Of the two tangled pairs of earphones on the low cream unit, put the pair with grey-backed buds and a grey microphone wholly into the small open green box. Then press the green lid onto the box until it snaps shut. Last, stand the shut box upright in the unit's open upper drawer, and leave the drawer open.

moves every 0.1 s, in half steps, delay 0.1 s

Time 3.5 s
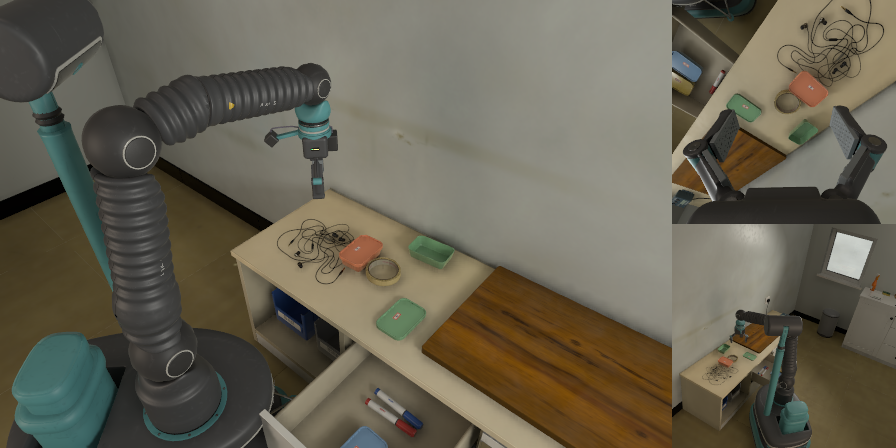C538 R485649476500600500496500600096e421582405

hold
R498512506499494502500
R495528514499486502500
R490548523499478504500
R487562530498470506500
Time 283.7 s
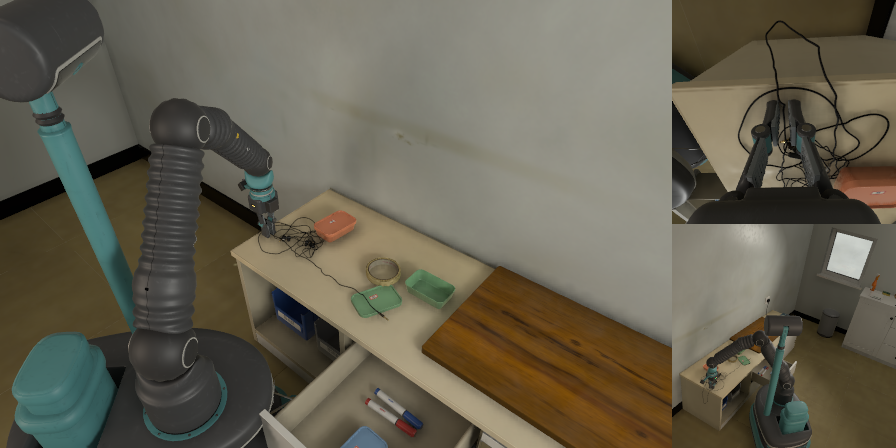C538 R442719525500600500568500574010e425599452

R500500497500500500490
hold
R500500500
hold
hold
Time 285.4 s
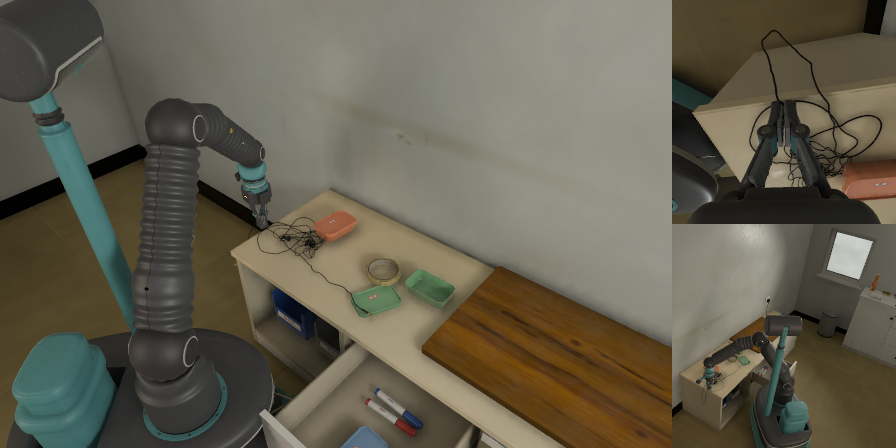C538 R438715529500600500577500564000e423599453

R464484533500512500500
R496498502500512500500
R482490517500514500500
R451478548500514500500
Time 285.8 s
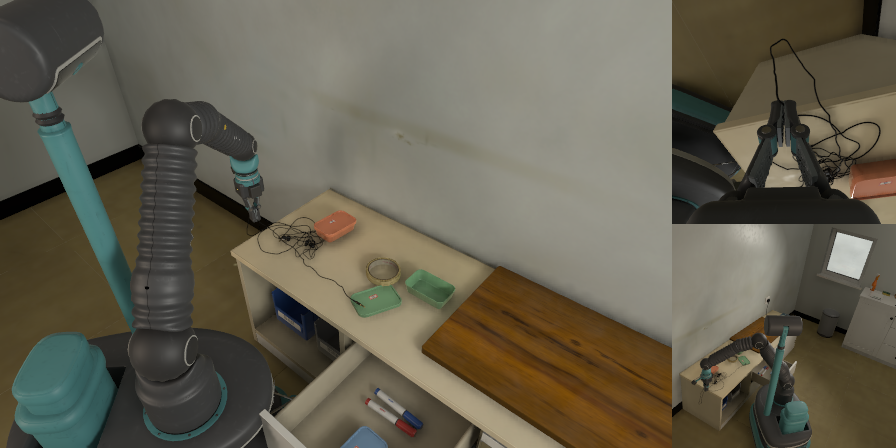C538 R432712534500600500583500556000e420601455

R466484534500514500500
R498498503500512500500
R482490517502512501500
R449478547502514501500
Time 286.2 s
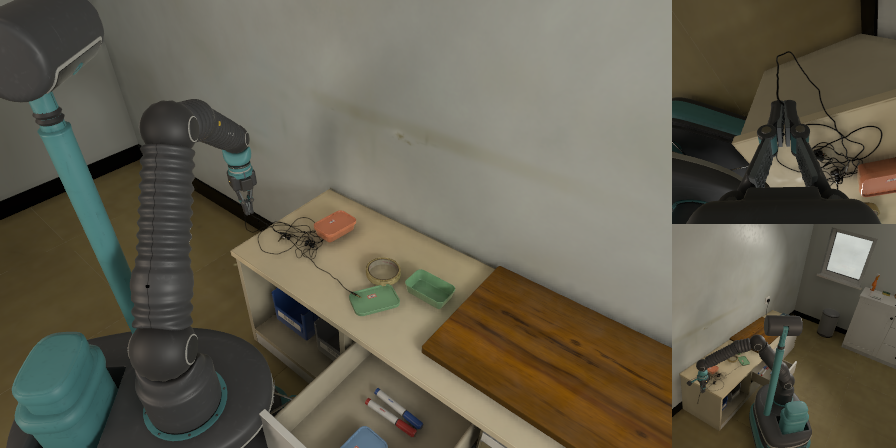C538 R427710540501600500588500548000e418602457

R466486532500514500500
R498500503500514500500
R483490519502514501500
R447476550500512500500
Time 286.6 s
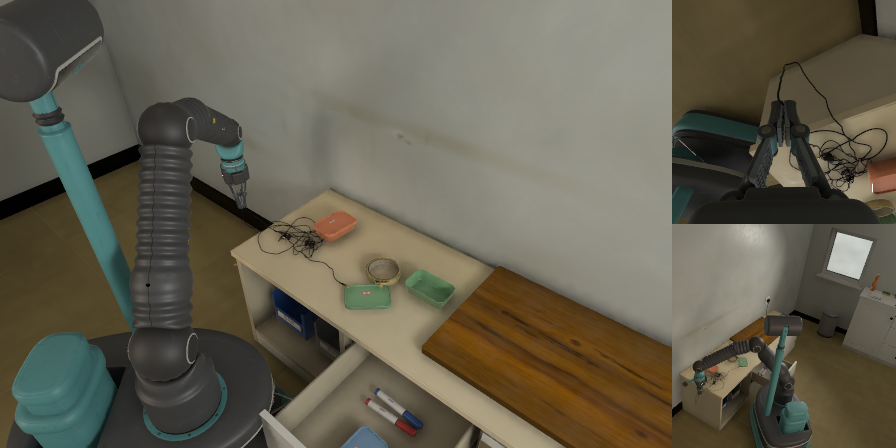C538 R421707545500600500592500539000e416604460

R453478542
R482492517500502500500
hold
hold
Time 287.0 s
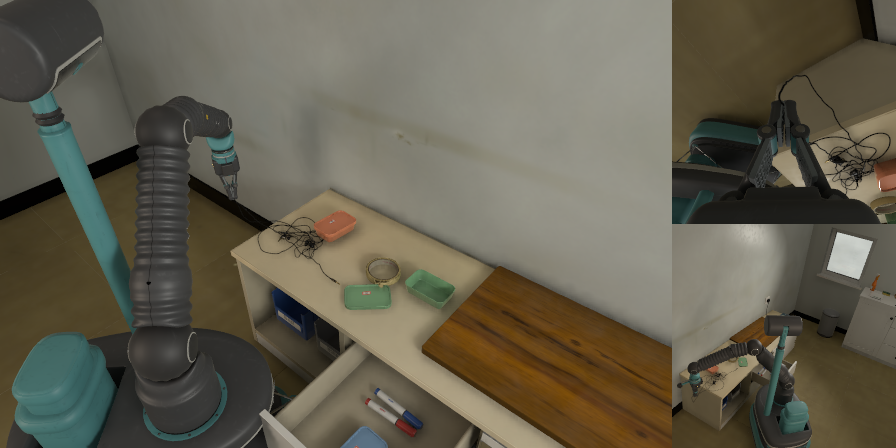C538 R413704552500600500594500533000e412607464

hold
hold
hold
hold
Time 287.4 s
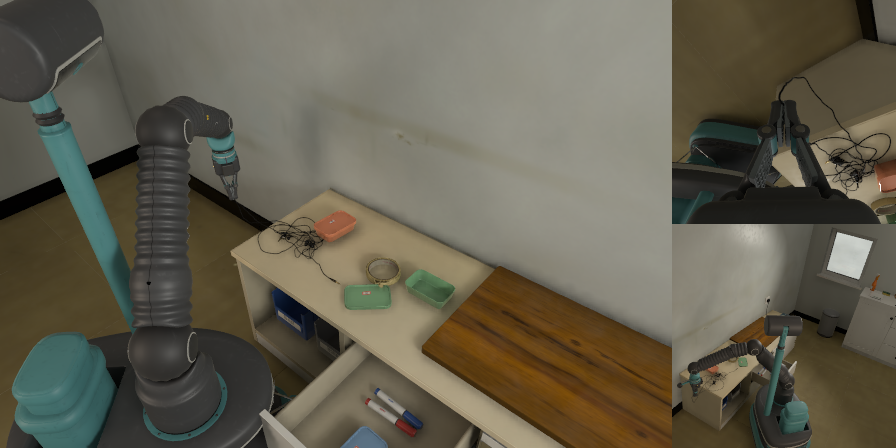C538 R414704552500600500594500533000e412607464

hold
hold
hold
hold
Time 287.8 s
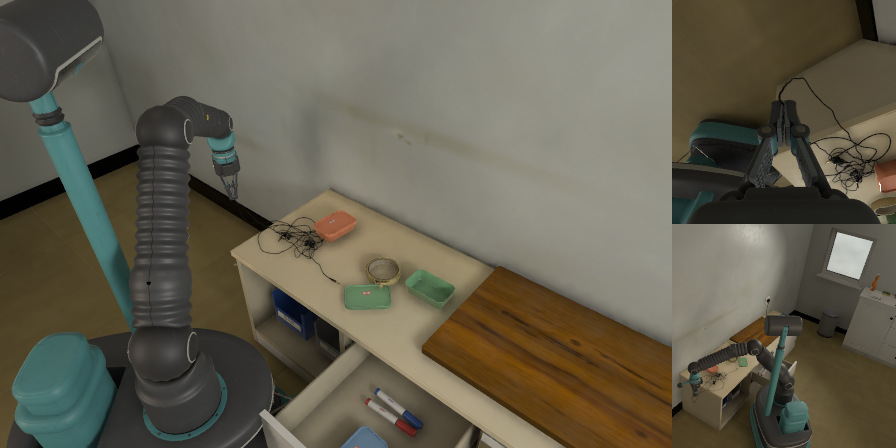C538 R414704552500600500594500533000e412607464

hold
R499524502500494500500
R499546502500488500500
R497556500500486500500
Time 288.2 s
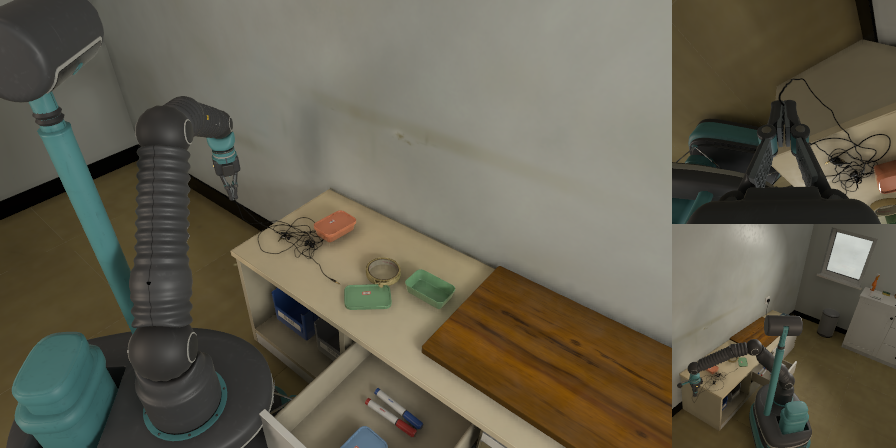C538 R414705553500600500594500535000e412608464

R497546500500488500512
R499528502500492500500
hold
R500498500
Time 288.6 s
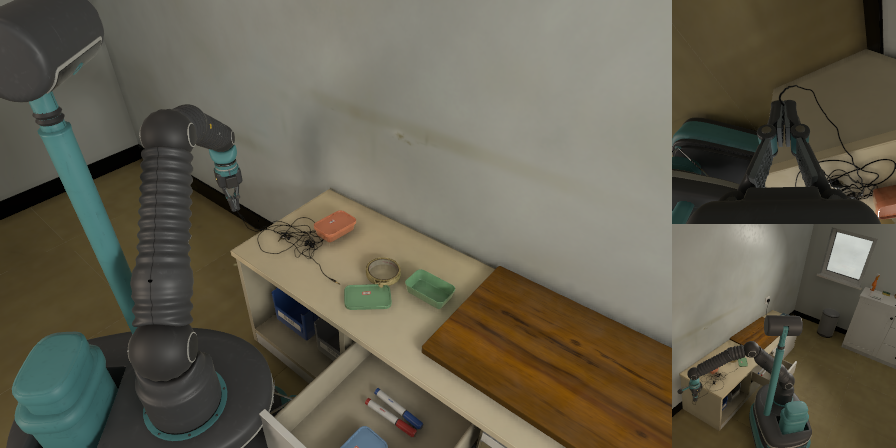C538 R413715553500600500590500543000e412611468

hold
hold
R501496498500500500523
R512482491500498500500
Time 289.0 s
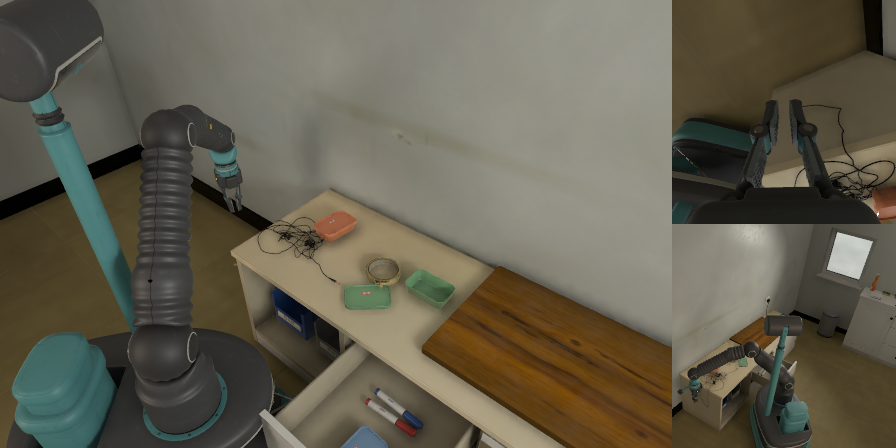C538 R413715553500600500590500543012e412611468

R526468479500494500500
R549474459500486500500
R565490442500478500500
R577498433500474500500
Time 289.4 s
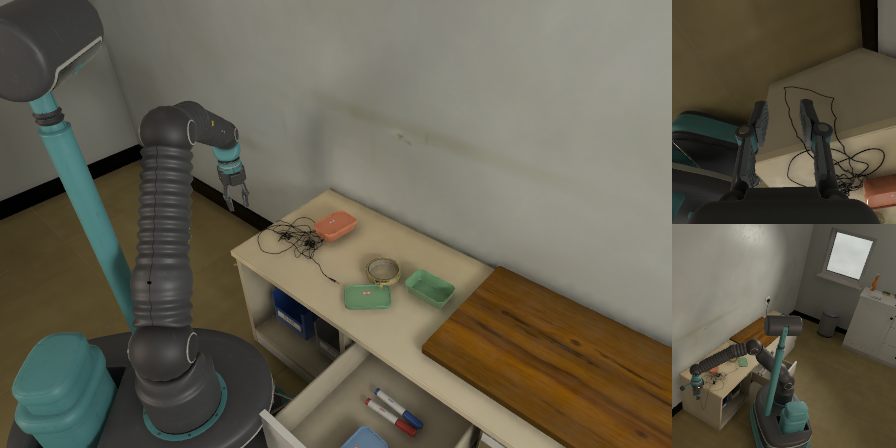C538 R418711548500600500588500547035e415607463

R577500433500474500500
R574500433500474500500
R569500437498476499500
R557500448498480499500
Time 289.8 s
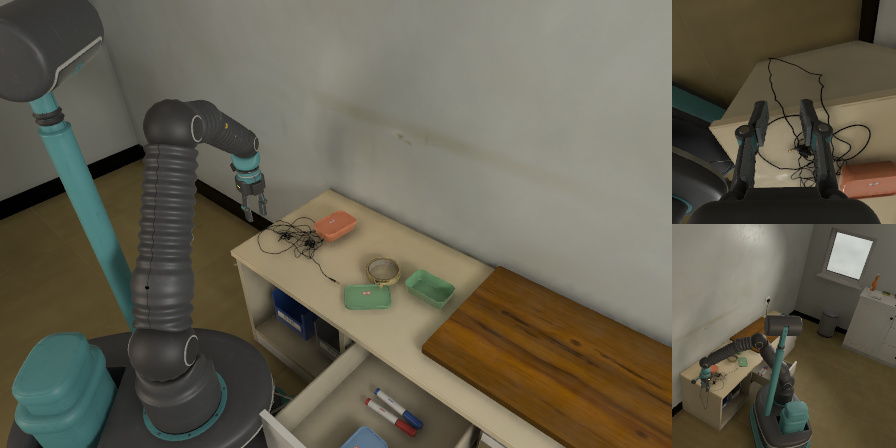C538 R434711534500600501578500563035e421600454

R542502462498486499500
R523500480
R508500493500498500500
hold
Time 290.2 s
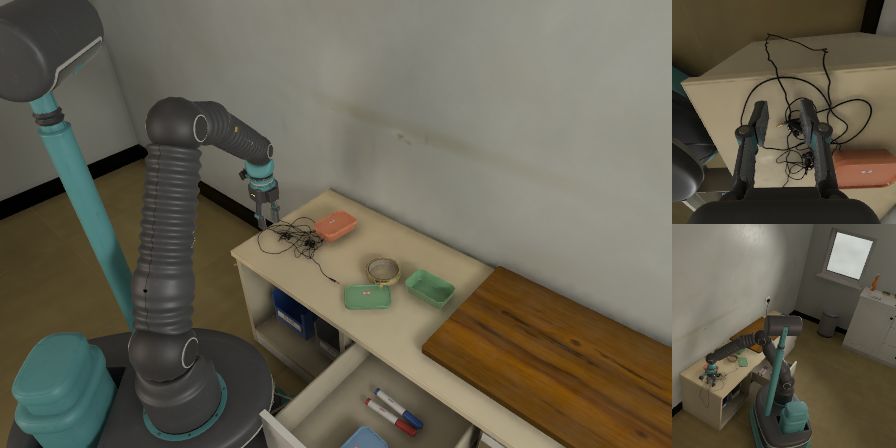C538 R444711526500600500570500571035e425597449

hold
hold
hold
hold
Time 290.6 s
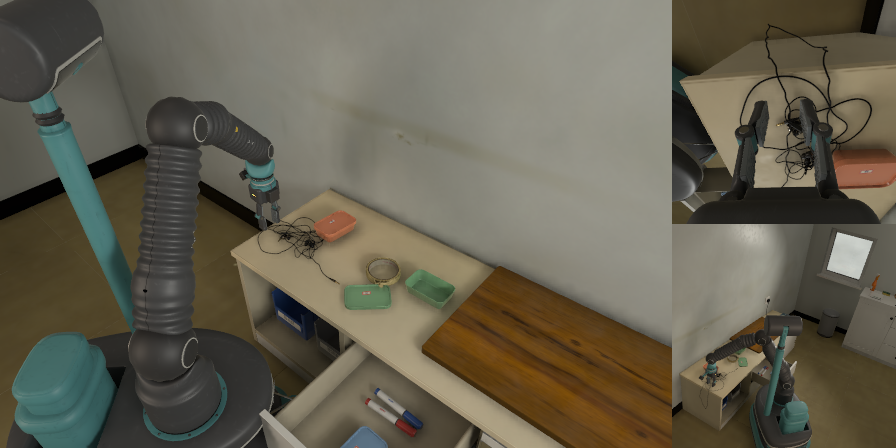C538 R444711526500600500570500571035e425597449

hold
hold
hold
hold
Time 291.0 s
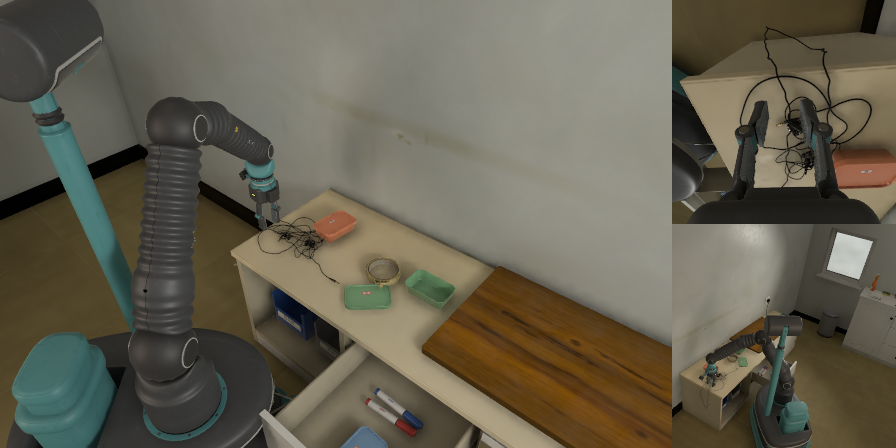C538 R444711526500600500570500571035e425597449

hold
hold
hold
hold
R499502502500494500475
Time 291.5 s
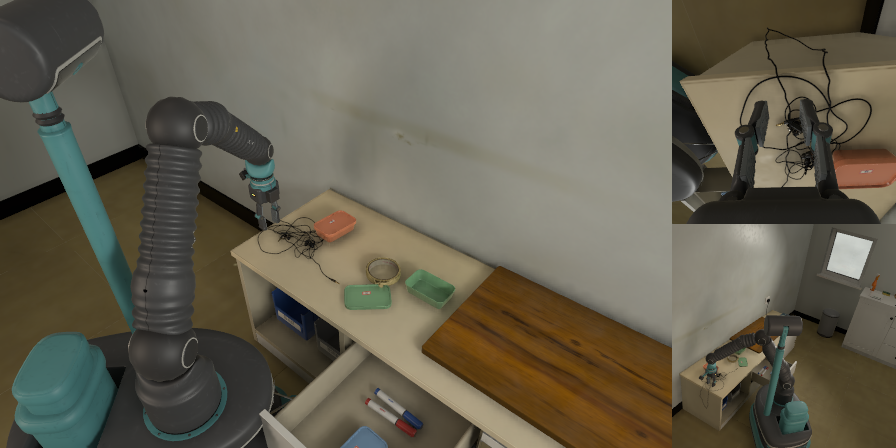C538 R444711526500600500570500571035e425597449

R498504503500486500500
R495508504500480500500
R494510505500474500500
R494512505500474500500
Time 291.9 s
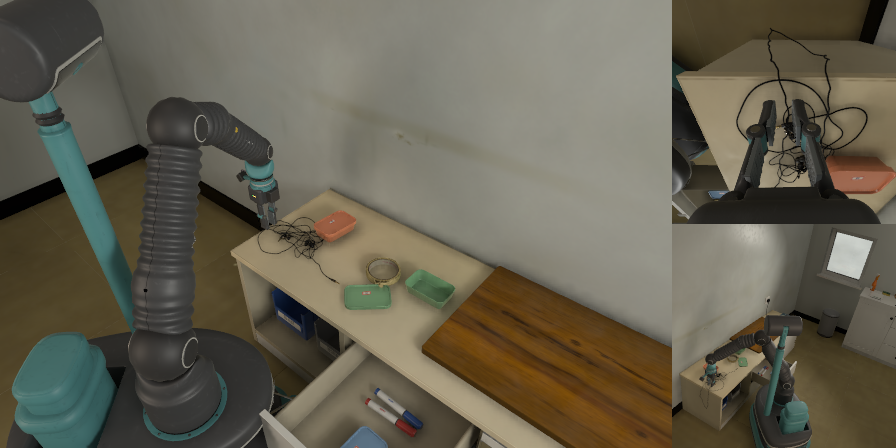C538 R443712527500600500562500578010e425598450

R496510505500476500500
R498508503500480500500
R496506502500486500500
R497502500500492500500
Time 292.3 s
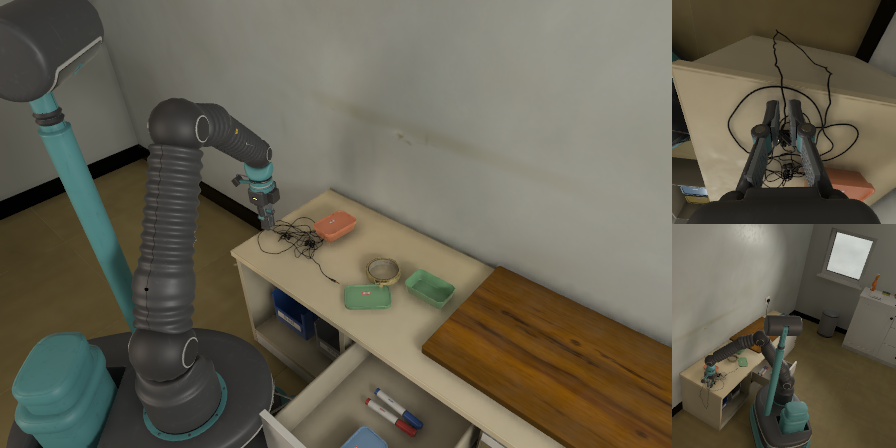C538 R442714528500600500548500588010e425599452

hold
R500500500
hold
R500508500
R500514500
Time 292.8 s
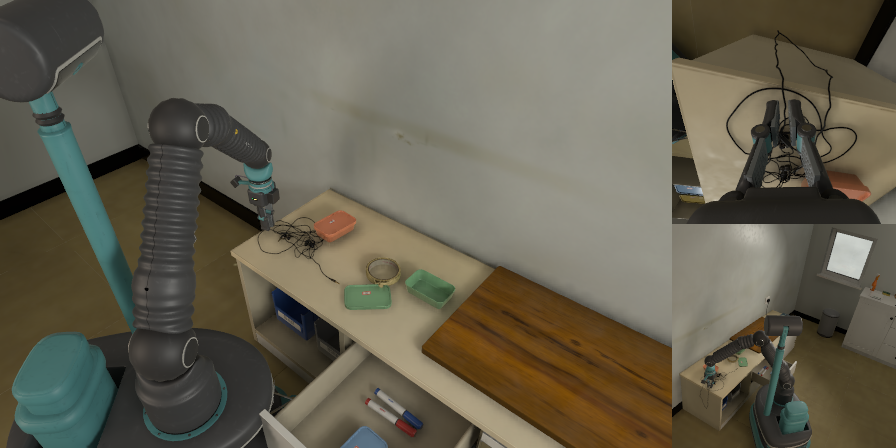C538 R442715528500600500546500589010e425599452

R500520500
R500518500
hold
R500502500
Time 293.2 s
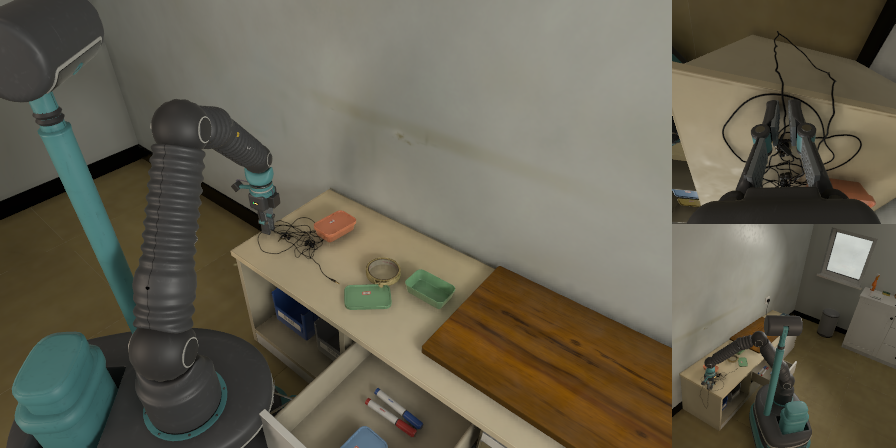C538 R442718528500600500546500589010e425601454

R500500500500500500490
hold
hold
hold
hold
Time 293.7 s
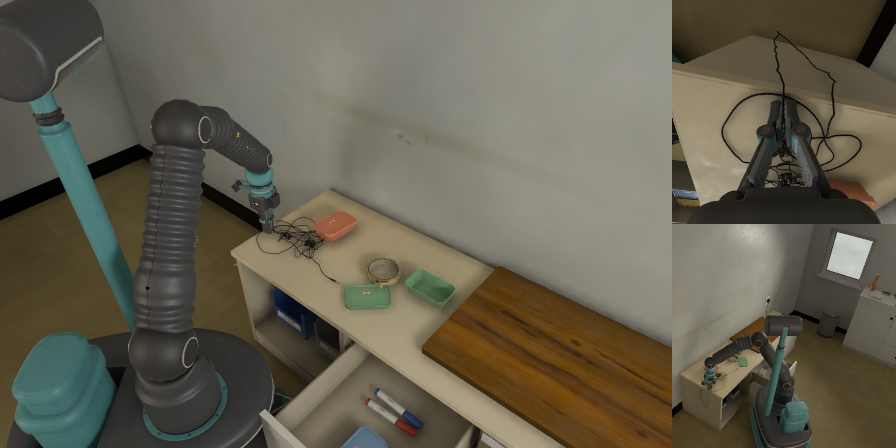C538 R442718528500600500546500589001e425601454

hold
hold
hold
hold
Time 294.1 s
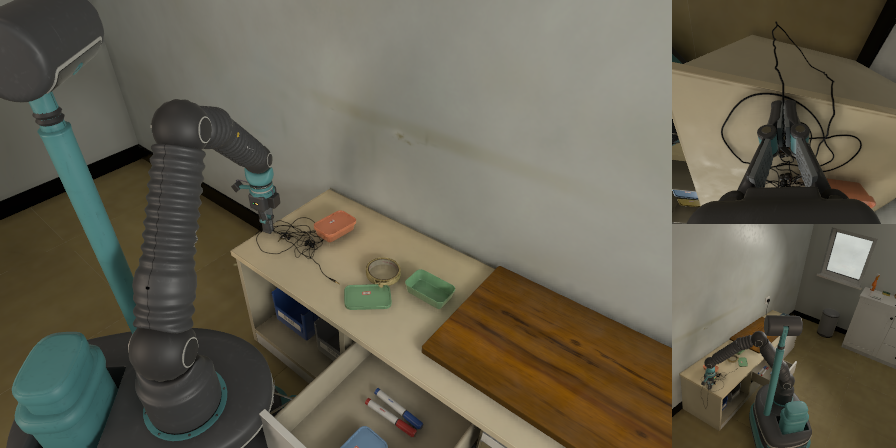C538 R442718528500600500546500589000e425601454

R499492502500502500500
R494480505500506500500
R477462517500518500500
R465452523500530500500
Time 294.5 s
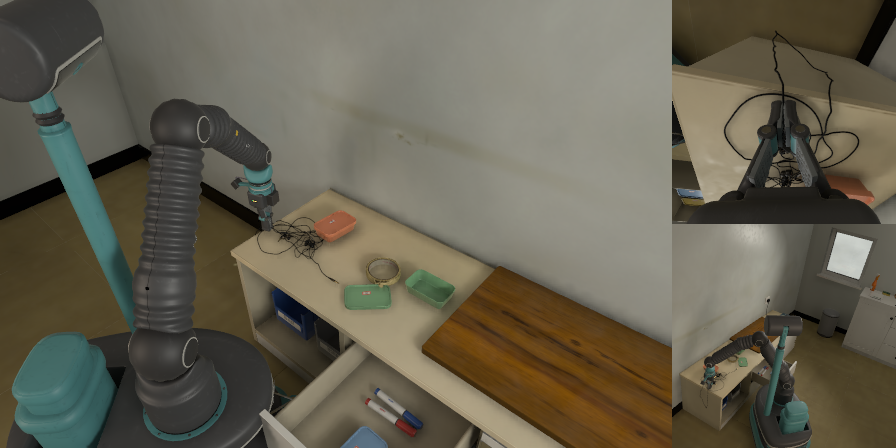C538 R441716529500600500549500587000e425600453

R480476513500530500500
R501502498500524500500
R483480512500520500500
R454440533500518500500
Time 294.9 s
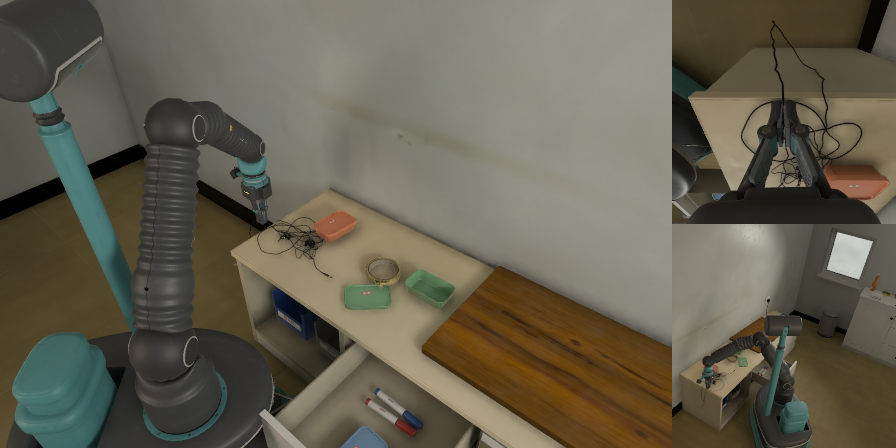C538 R437712531500600500566500576000e423599452

R467456523500518500500
R496494502500518500500
R483480512500520500500
R453440535502518501500
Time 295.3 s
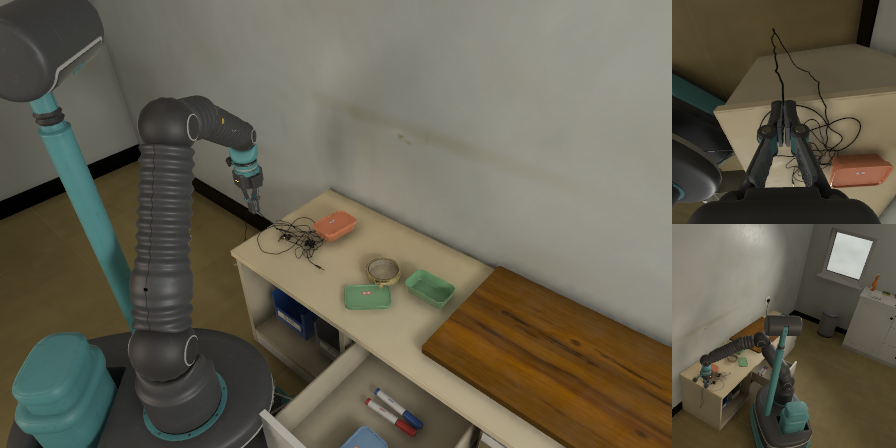C538 R432705535500600500575500566000e420599452

R460446530500510500500
R484480511500504500500
hold
hold
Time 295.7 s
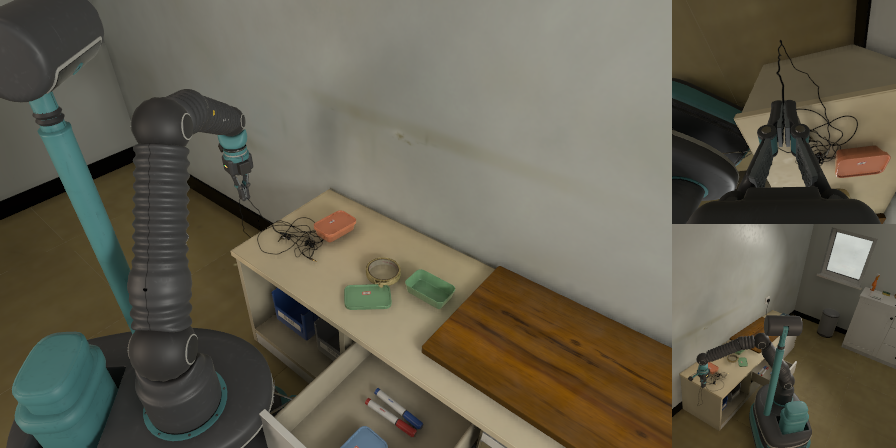C538 R426696540500600500580500561000e417598452

hold
hold
hold
hold
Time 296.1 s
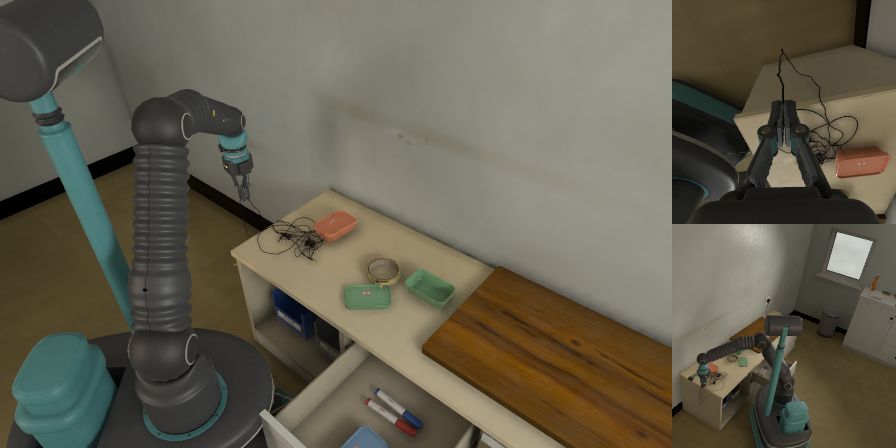C538 R426696540500600500579500561000e417598452

hold
hold
hold
hold
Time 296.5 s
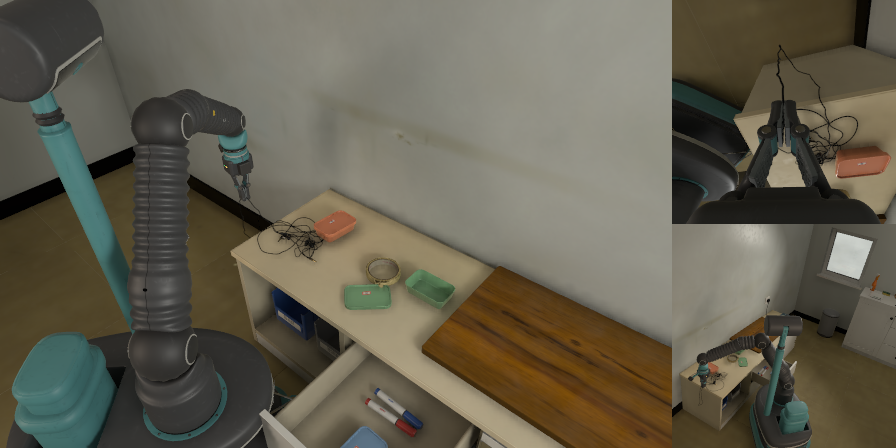C538 R426696540500600500579500561000e417598452

hold
hold
hold
hold
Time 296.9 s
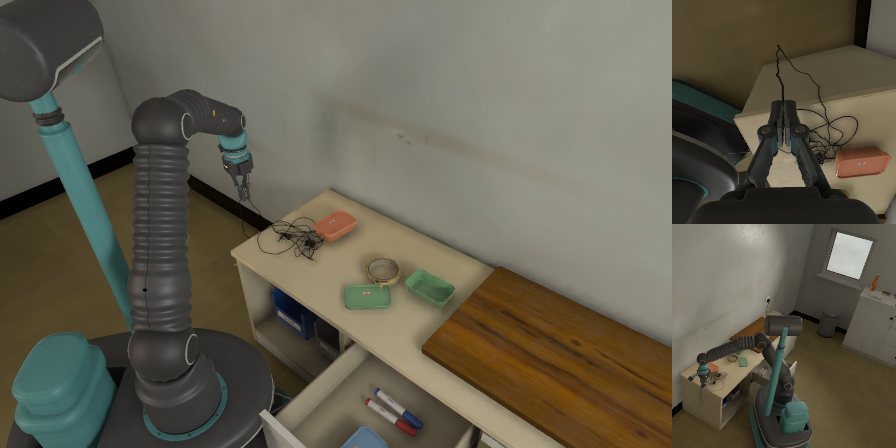C538 R426696540500600500579500561000e417598452

hold
hold
hold
hold
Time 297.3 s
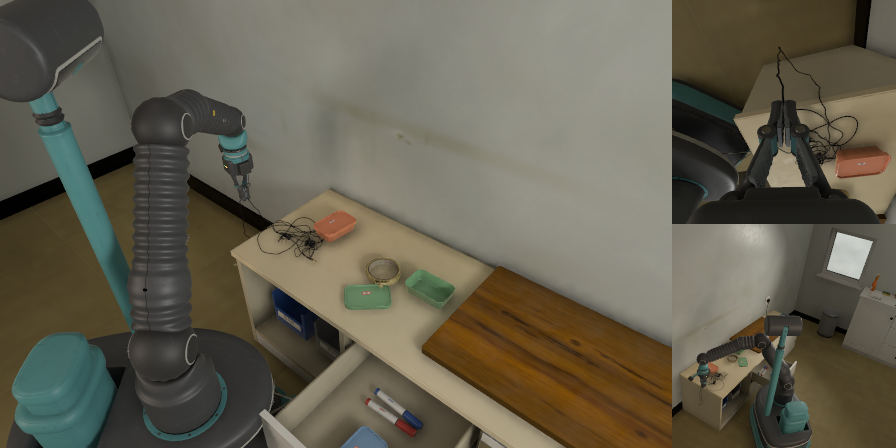C538 R426696540500600500579500561000e417598452

hold
R490478507500502500500
R480464513500504500500
R492486504500504500500
R506514495500504500500
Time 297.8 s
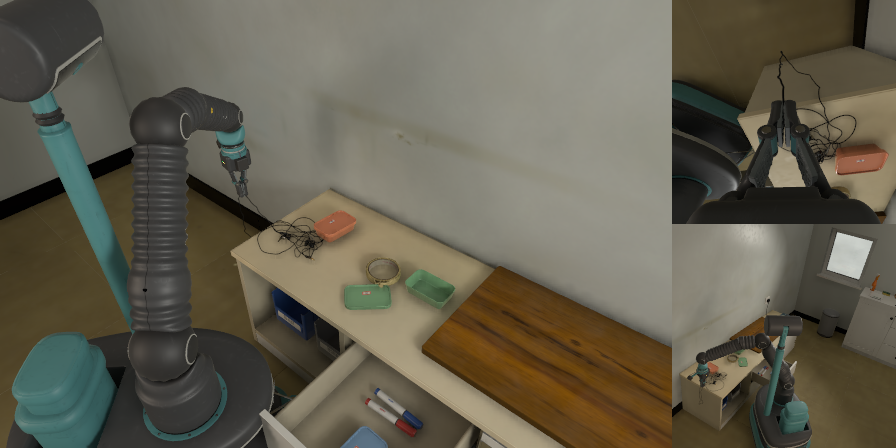C538 R424693541500600500580500560000e416598452

R494486505500504500500
R470444520500504500500
R479464511
R501504498500502500500
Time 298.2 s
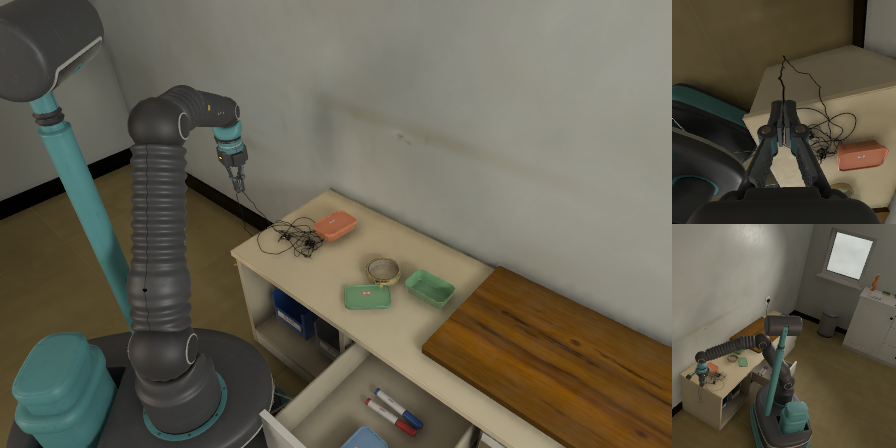C538 R421688542500600500582500557000e415598451

R492486504499504502500
R471446518
R480464513500502500500
R501504498500502500500
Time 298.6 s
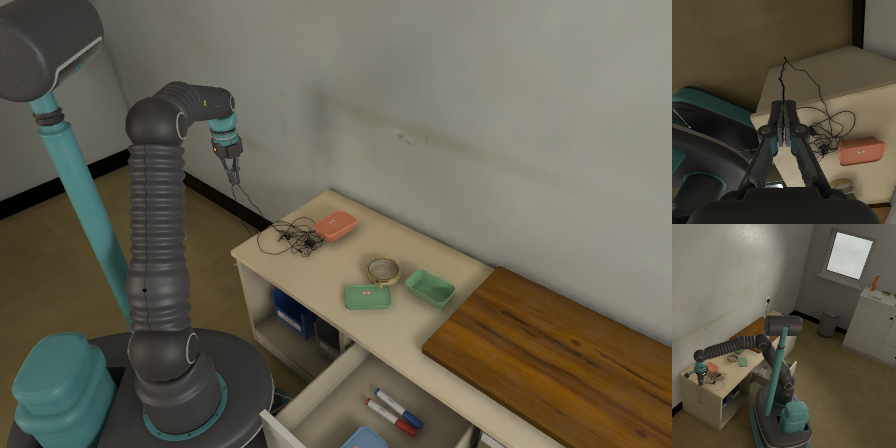C538 R418683544500600500583500556000e414598452

R494486505500504500500
R470442520
R471446518
R488480506
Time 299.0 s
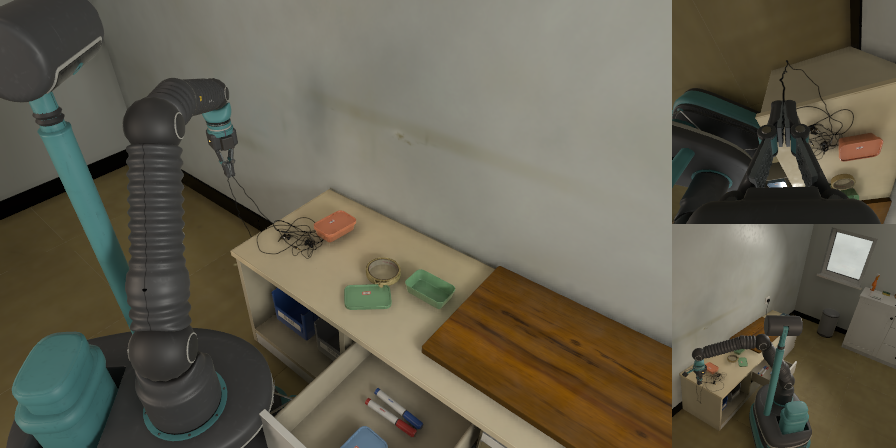C538 R415678546500600500584500554000e413598452

hold
hold
hold
hold
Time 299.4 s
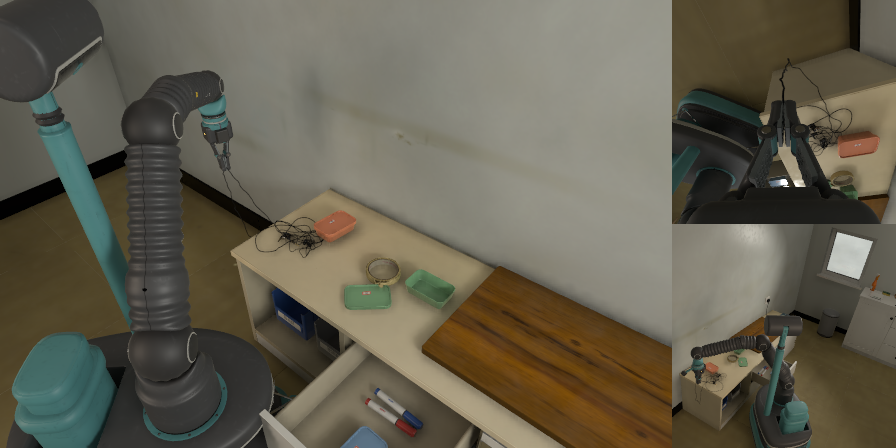C538 R414675547500600500584500554000e412598452

hold
hold
hold
hold
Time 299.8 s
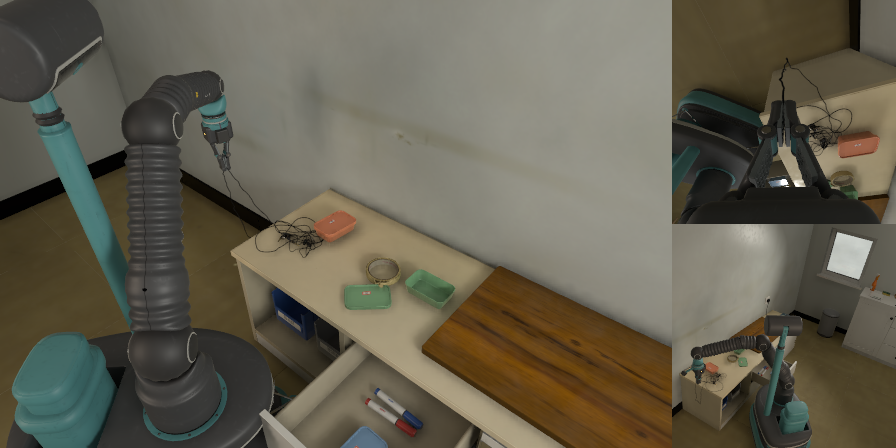C538 R414675547500600500584500554000e412598452

hold
hold
hold
hold
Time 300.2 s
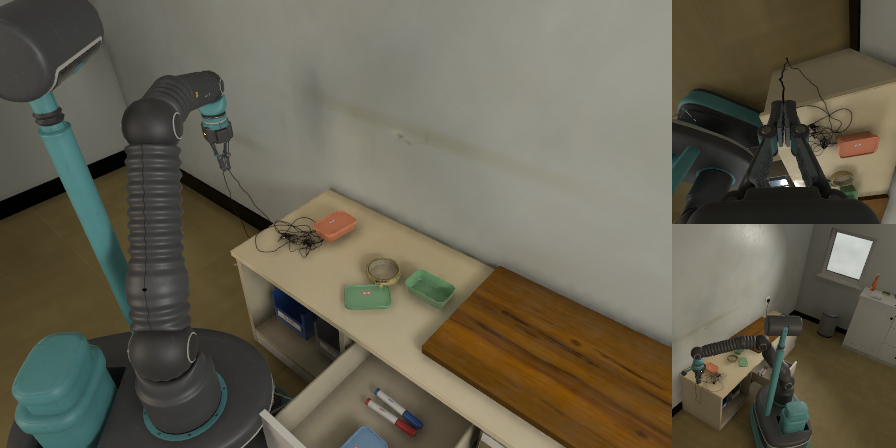C538 R414675547500600500584500554000e412598452

R510488487
R520476470
R530462455
R534458446
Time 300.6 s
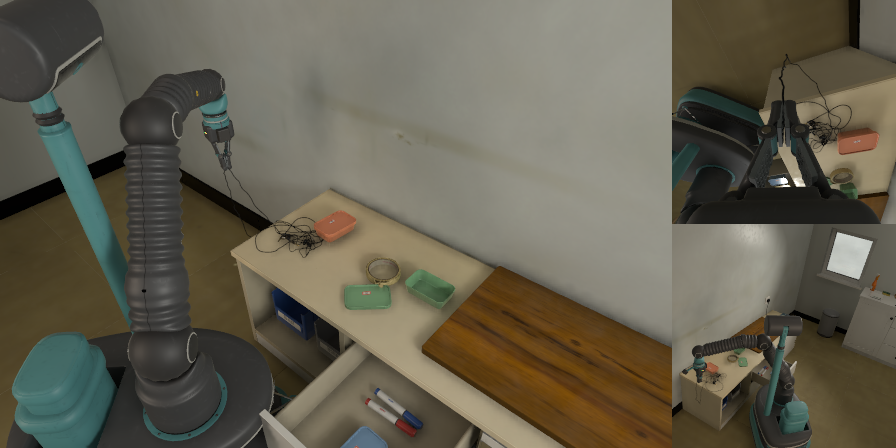C538 R416673544500600500584500554000e413597449

R538454444
R536458447
R529466459
R526482472
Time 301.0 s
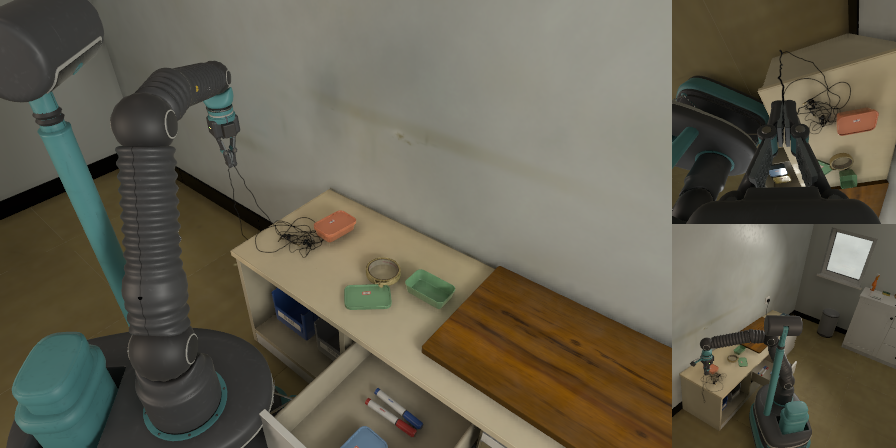C538 R423664533500600500584500554000e415590438

R545526491
R558554507
R512500501
R460430487
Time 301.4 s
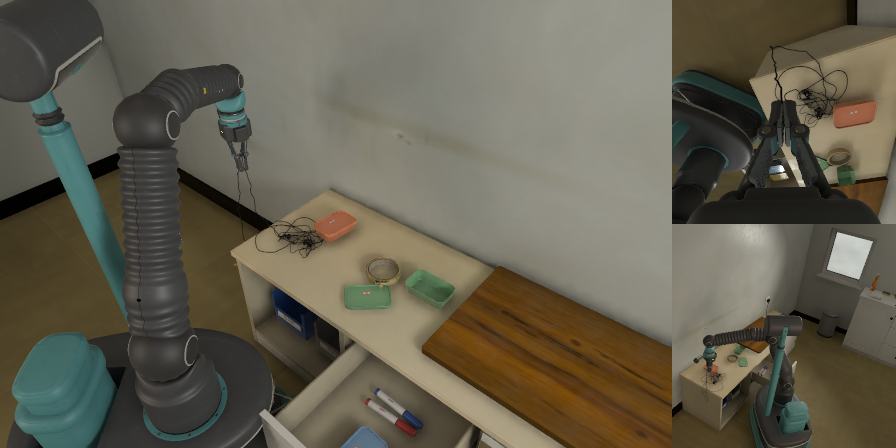C538 R432667530500600500584500554000e418590437

R483460492
R532530507
R509500502
R463430486
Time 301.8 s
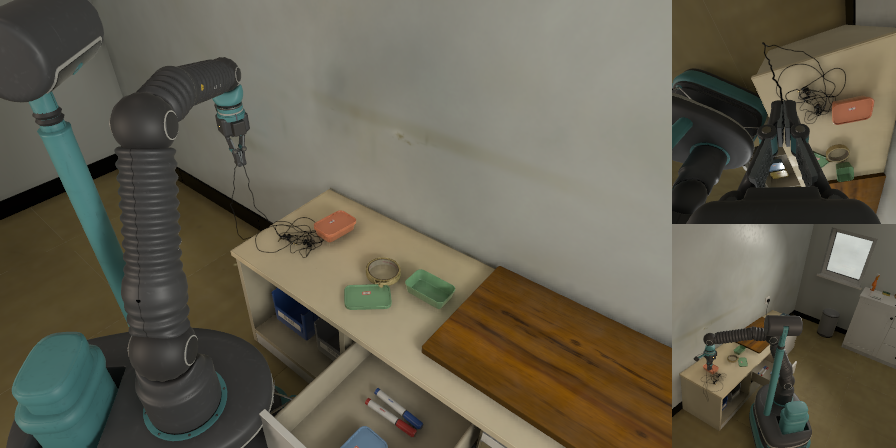C538 R431663530500600500584500554000e418590436

R483458492
R532530507
R510500500
R457424484
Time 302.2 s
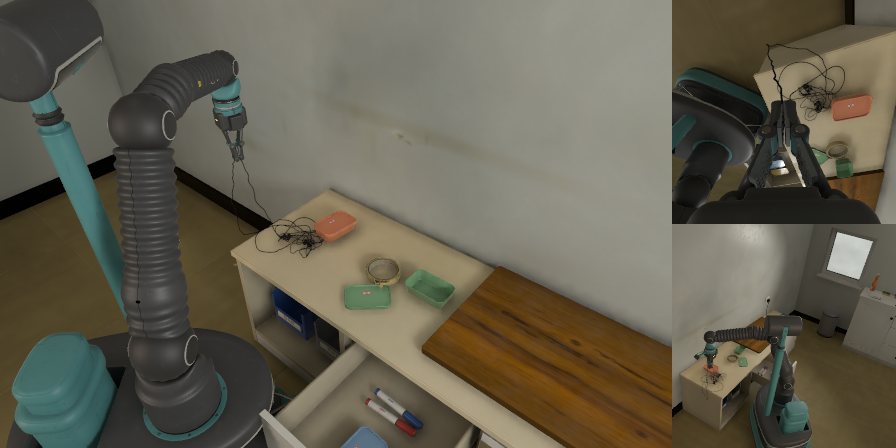C538 R431659529500600500584500554000e417589434

R449420484
hold
R498498499
hold
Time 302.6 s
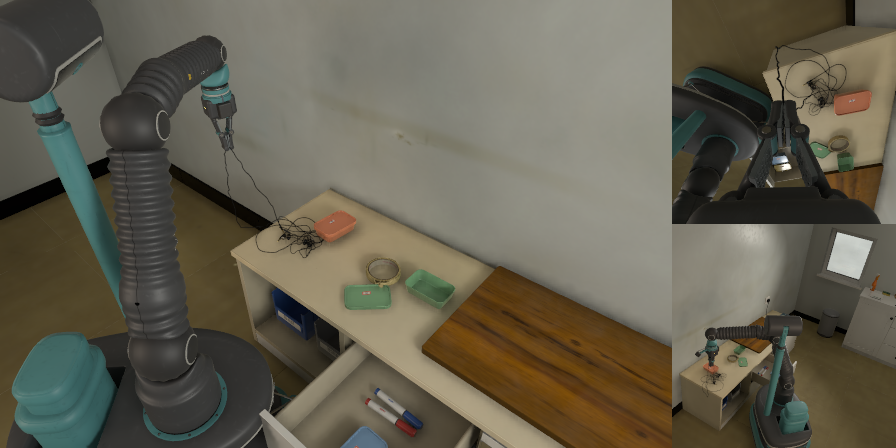C538 R424648527500600500584500554000e415588431

hold
hold
hold
R500500500
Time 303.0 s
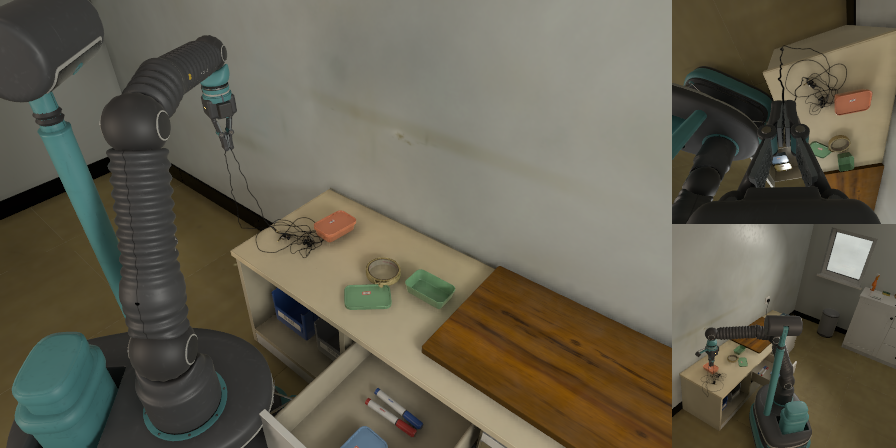C538 R424648527500600500584500554000e415588431

hold
hold
hold
hold
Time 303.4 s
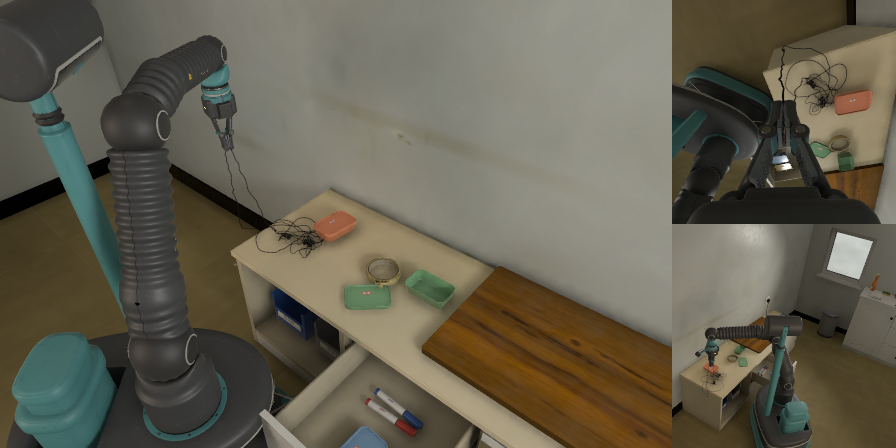C538 R424648527500600500584500554000e415588431

hold
hold
hold
hold
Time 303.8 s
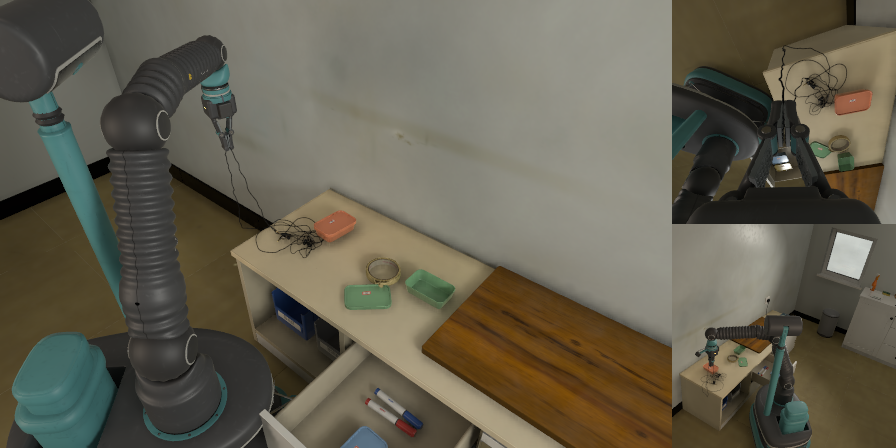C538 R424648527500600500584500554000e415588431

hold
hold
hold
R498476499
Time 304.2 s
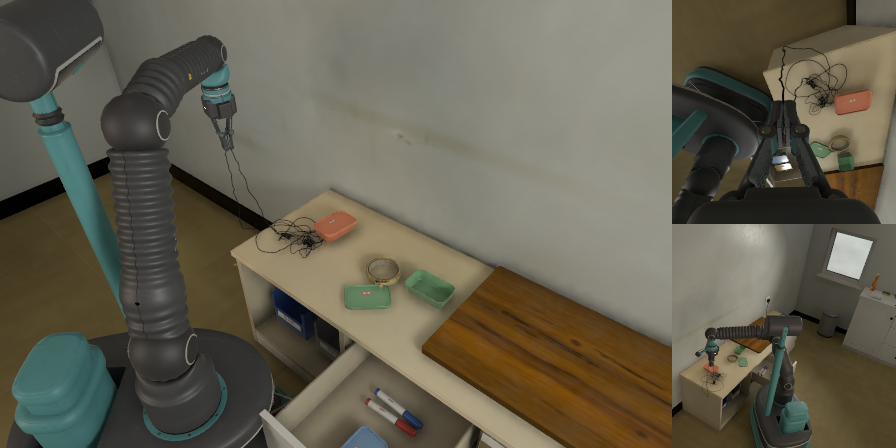C538 R424648527500600500584500554000e415588431

R498452496
R501440488
R510446480
R525464464500498500500
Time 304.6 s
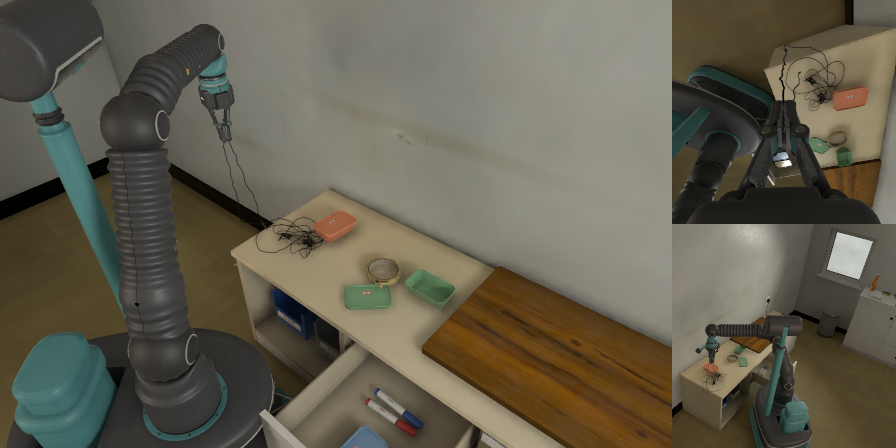C538 R424640526500600500584500554000e415587430

R538486451500494500500
R543500444500494500500
R545504444500494500500
R545504444500494500500
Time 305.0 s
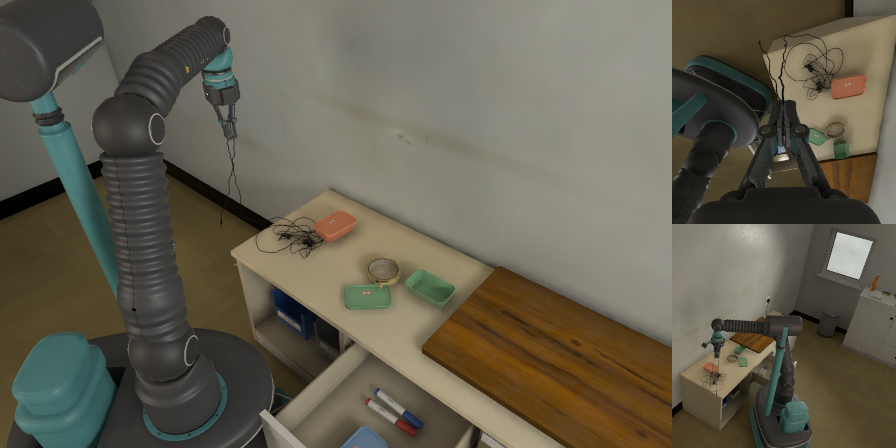C538 R431636517500600500583500556000e416585422

R545504444498494499500
R545504444498494499500
R545504444500494500500
R545504444500494500500
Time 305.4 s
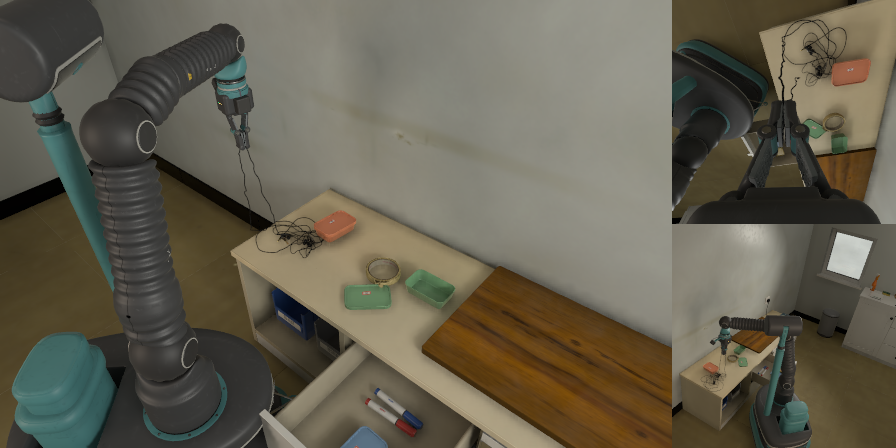C538 R441637505500600500580500560000e416582412

R545504444498494499500
R545504444498494499500
R543502444500494500500
R544504446500494500500
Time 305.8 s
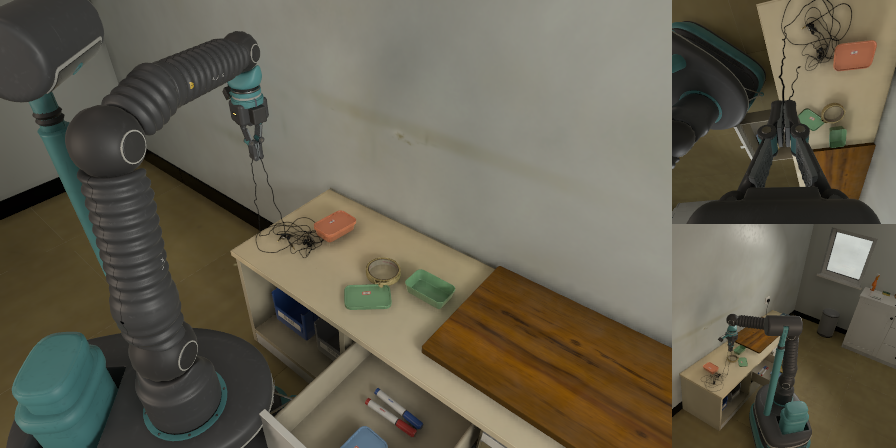C538 R450638493500600500577500564000e415581403

R544504446498494499500
R541504450498496499500
R532502459498496499500
R518502476
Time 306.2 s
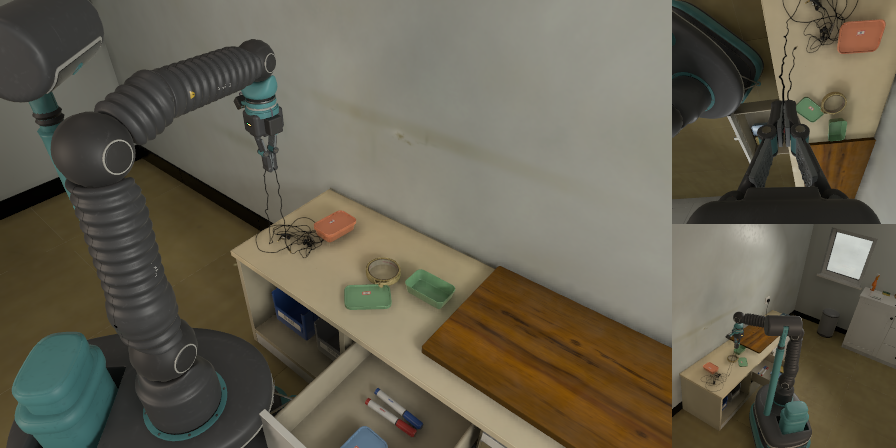C538 R459639482500600500575500566000e413581397

hold
hold
R500498500
hold
